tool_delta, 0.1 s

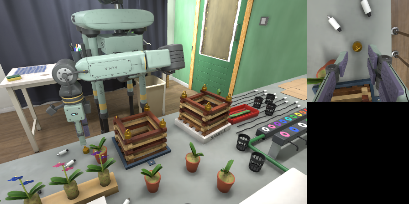R -264 397 497, 0 100 0, -30 0 95, 36. Base. Camera 471, -1 46 89, 100 1 0

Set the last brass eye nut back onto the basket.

R500501507500500500500 B500500500
